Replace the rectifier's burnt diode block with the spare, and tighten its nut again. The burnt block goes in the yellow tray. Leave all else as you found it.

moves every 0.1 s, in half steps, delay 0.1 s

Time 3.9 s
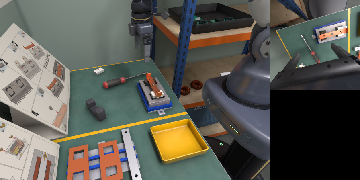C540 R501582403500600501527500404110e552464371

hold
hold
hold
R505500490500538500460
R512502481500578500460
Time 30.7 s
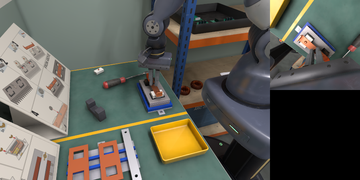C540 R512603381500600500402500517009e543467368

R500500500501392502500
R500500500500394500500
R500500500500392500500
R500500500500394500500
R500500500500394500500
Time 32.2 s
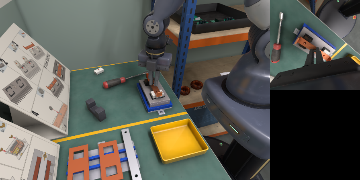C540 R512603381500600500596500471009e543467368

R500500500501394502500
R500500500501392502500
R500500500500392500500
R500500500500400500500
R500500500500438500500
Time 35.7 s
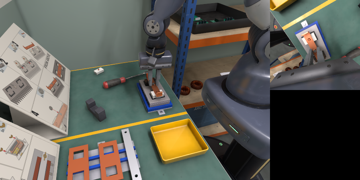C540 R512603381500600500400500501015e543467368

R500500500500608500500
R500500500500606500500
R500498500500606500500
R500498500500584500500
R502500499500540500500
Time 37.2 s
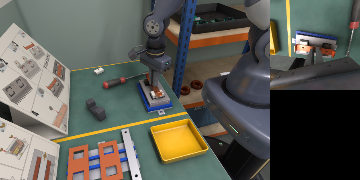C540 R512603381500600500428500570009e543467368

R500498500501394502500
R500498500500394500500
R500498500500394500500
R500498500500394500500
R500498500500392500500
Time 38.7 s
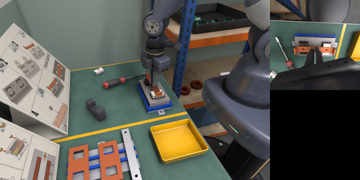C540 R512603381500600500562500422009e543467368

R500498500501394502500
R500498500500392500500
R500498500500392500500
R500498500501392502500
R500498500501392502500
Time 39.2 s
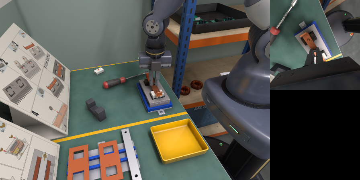C540 R512603381500600500599500511009e543467368

R500498500501392502500
R500498500500394500500
R500498500500416500500
R500498500500460500500
hold
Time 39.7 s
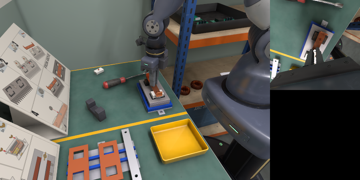C540 R512603381500600500556500583009e543467368

hold
R500500500501500502510
R500500500500500500506
hold
hold
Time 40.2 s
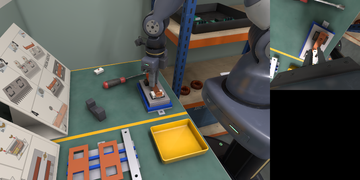C540 R512603381500600500555500584015e543467368

R503498501500508500500
R503498501500546500500
R500500500500584500500
R500500500500604500500
R500500500500608500500
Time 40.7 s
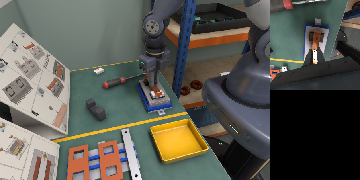C540 R512603381500600500584500554015e543467368

R502500499500606500500
R502500499500608500500
R500498500500606500500
R500498500500606500500
R500500500500608500500
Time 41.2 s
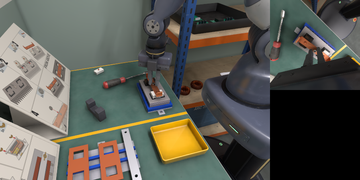C540 R512602381500600500590500457015e543467368

R502500499499606498500
R502500499499608498500
R500500500500608500500
R500500500500606500500
R500498500500606500500
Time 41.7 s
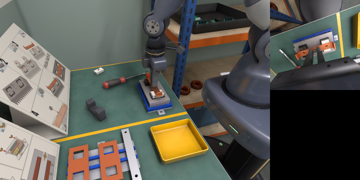C540 R512603381500600500512500401015e543467368

R501498502500606500500
R502500499500606500500
R502500499499608498500
R500500500499608498500
R500500500500608500500
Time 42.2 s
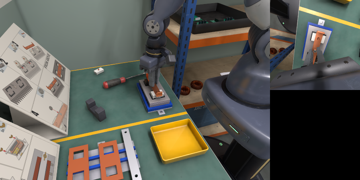C540 R512603381500600500423500437015e543467368

R500500500500606500500
R500498500500606500500
R500498500500608500500
R502500499500608500500
R503500501500606500500
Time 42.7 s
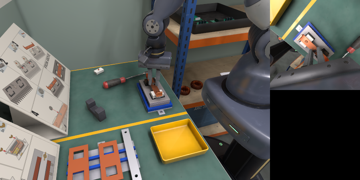C540 R512603381500600500405500532015e543467368

R501500502500606500500
R500498500500600500500
R500498500500562500500
R500500500500522500500
hold
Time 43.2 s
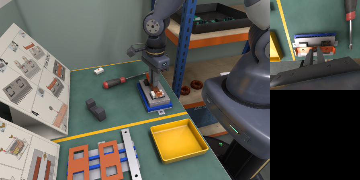C540 R512603381500600500455500589015e543467368

R502500499500500500485
hold
hold
hold
R500498500500492500500
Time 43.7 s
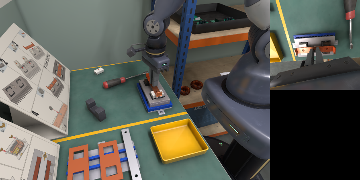C540 R512603381500600500455500589009e543467368

R500498500500454500500
R500498500500414500500
R500498500500398500500
R500498500501394502500
R500498500501392502500
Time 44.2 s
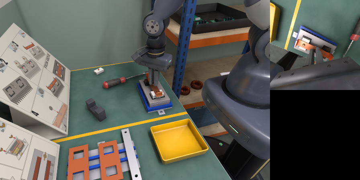C540 R512603381500600500407500537009e543467368

R500498500500392500500
R500498500500394500500
R502498499500394500500
R502498499500392500500
R502498499500392500500
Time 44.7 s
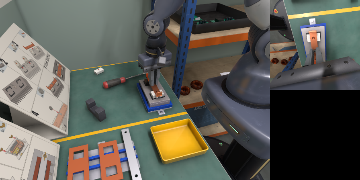C540 R512603381500600500414500450009e543467368

R502498499500392500500
R502498499500394500500
R502498499500392500500
R502498499500392500500
R500498500500392500500
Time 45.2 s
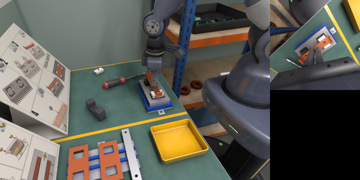C540 R512603381500600500497500400009e543467368

R501498502500392500500
R501498502500392500500
R500498500501394502500
R500498500501392502500
R500498500500394500500
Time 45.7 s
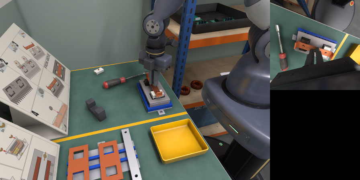C540 R512602381500600500583500444009e543467368

R500498500500394500500
R500498500501394502500
R500498500501392502500
R500498500500392500500
R500498500500392500500
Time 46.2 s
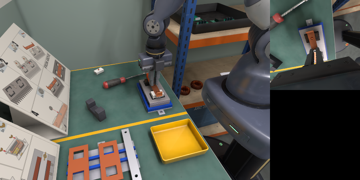C540 R512602381500600500592500540009e543467368

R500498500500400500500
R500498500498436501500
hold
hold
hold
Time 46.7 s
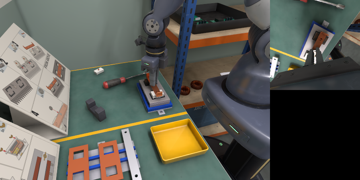C540 R512602381500600499555500584009e543467368

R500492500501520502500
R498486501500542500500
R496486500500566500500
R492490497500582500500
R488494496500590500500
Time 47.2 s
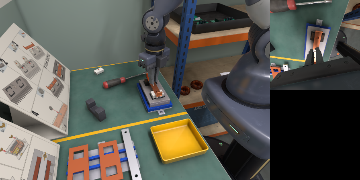C540 R511600381500600500582500557009e545466367

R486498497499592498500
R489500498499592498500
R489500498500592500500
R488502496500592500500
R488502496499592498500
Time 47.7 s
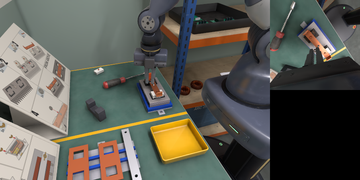C540 R508600380500600500597500476010e544466366

R489506498499592498500
R491508499500592500500
R495510498500592500500
R499514498500586500500
R500522500500562500500
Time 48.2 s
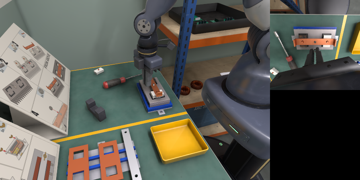C540 R505602380500600500544500410009e541468367

R501528502500532500500
R501528502500512500500
R502524499
R502514499
hold
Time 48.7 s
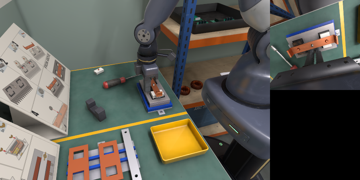C540 R505609380500600500523500403009e535472369

hold
R500500500500502500510
R500500500500502500508
hold
hold
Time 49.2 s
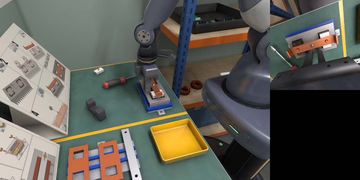C540 R505609380500600500522500403017e535472369

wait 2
R501480502
R500462500500504500517
R502462499500528500500
R502470499500556500500
R505476502500578500500
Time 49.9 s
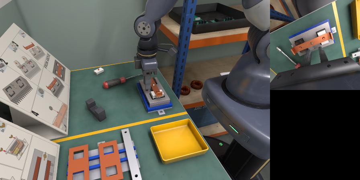C540 R505602380500600500508500400032e540469367

R511480502500590500500
R517488504500594500500
R521496505499594498500
R521500505499594498500
R521504505500594500500
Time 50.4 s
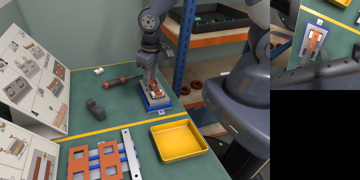C540 R509599381500600500431500428034e545466366

R517514504500582500500
R510522503500566500500
R504524500500538500500
R504522500500512500466
R503514501
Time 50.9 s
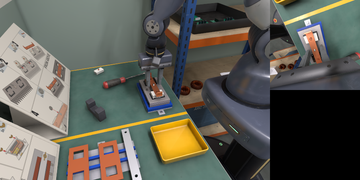C540 R512603381500600500403500478033e543467368

R500504500
hold
hold
hold
R500492500
R500480500
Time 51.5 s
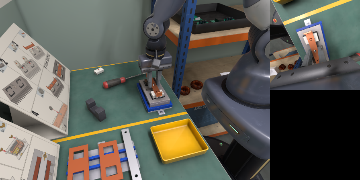C540 R512604381500600500403500477022e541468369

R494464496
R483454489
R456462474
R431476460
R423496456
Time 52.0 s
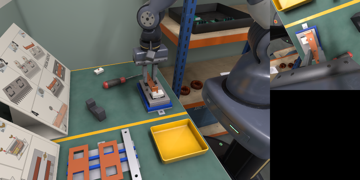C540 R503595376500600500403500477022e545465363

R432518462
R456554474
R475582486
R492590497
R500578500
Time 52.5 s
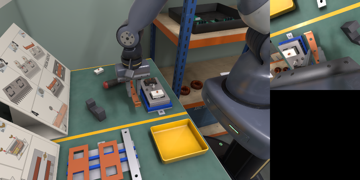C540 R492608370500600500403500477022e531473362

R503552501
R503530501
R503512501
hold
hold
R502502499500500500512
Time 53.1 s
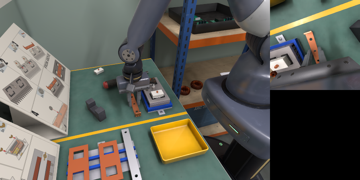C540 R492618370500600500403500477022e522481364

hold
hold
hold
hold
hold
R504480500
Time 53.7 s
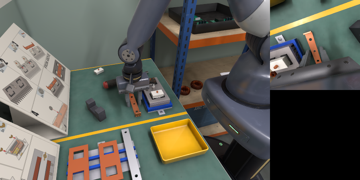C540 R492619370500600500403500477033e521481364

R504456500
R501430502
R501414504500500500524
R515418518
R530438534
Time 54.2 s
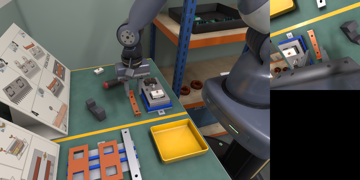C540 R492603371499600500403499477039e532473362

R545464556
R557486570
R560498573
R553504566
R536514544
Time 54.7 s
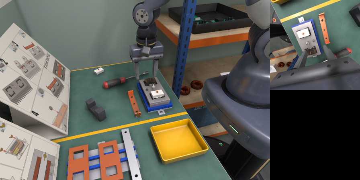C540 R506596387500600499403500477058e545466368

R520522524
R508518510
hold
hold
hold
hold
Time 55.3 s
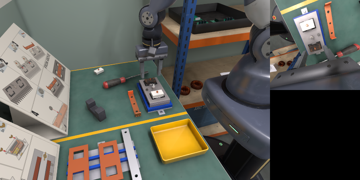C540 R510600392500600500403500477058e545467372

R500518500
R500536500500498500500
R500536500
R500524500
R502512499
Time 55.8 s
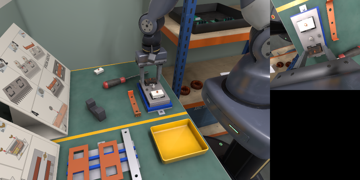C540 R510606392500600500403500476058e540470375

hold
hold
R501500502500500500460
R501500502500500500460
R500498500500500500460
R502498499500500500460
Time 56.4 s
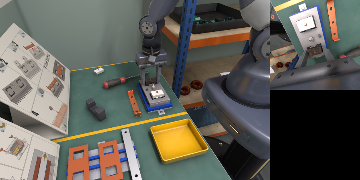C540 R510607392500600500403500476047e539471376

R502500499500500500490
R500500500500500500490
R500498500500500500490
hold
hold
R502500499
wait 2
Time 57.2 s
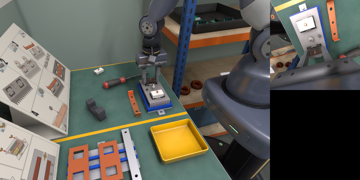C540 R510607392500600500403500476043e539471376

hold
R500488500
R501474497
R502454489
R506442472
R514454441
R522476410
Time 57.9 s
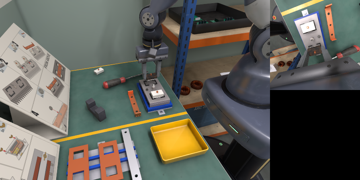C540 R510598389500600500403500476043e546466370

R525492396
R527496391
R527498391
R527500391
R527500391
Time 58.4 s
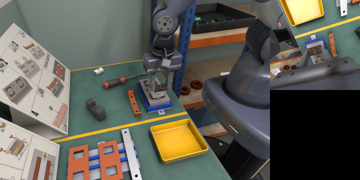C540 R516595362500600501403500476043e553461356

R527500391
R527504391
R525512396
R520538417
R512566446
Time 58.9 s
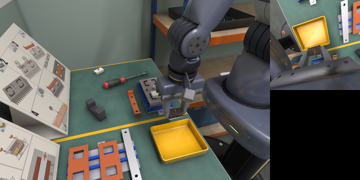C540 R523596333499600501403500476043e555460342

R505582473
R501578491
R500556500500500500500
R501532502
hold
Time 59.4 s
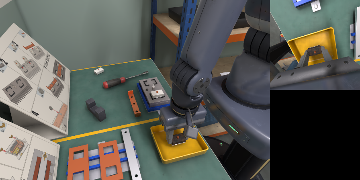C540 R525614325500600500403500476043e536472330

hold
R501500502
hold
R501500502500500500513
hold
hold
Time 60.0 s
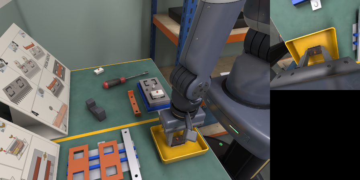C540 R525616325500600500403500476048e534474329

hold
hold
hold
R500476500
R501450502
R498424505500498500500
